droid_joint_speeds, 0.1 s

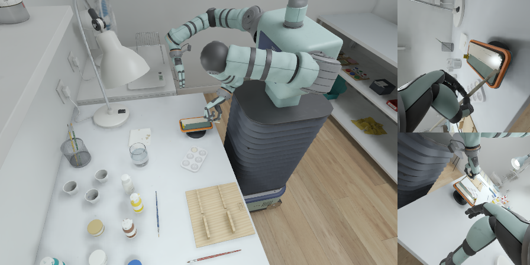R joints 40 73 -40 109 127 -74 -38, 416 -249 126, 0 0 -100, -1 100 0, 81, tips 13 -16 101, 18 94 102, 3 95 103. L joints 110 8 -114 119 113 -124 169, 322 61 103, 0 60 -80, -100 0 0, 0, tips 15 -30 91, 16 -45 92, 5 -38 54. Torso joints 228. Base. Camera 547 694 756, -17 -66 -73, -98 21 4

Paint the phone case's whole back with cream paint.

[-0.03, 0.01, 0.02, -0.01, 0.02, 0.00, -0.04, 0.00, 0.000, 0.000, 0.000, 0.000, 0.000, 0.000, 0.000, 0.000, 0.000, -0.23, 0.40, 0.10, -0.47, -0.44, 0.07, -0.85, 1.00, 0.000, 0.000, 0.000, 0.000, 0.000, 0.000, 0.000, 0.000, 0.000, 0.000, 0.000, 0.000, 0.00]
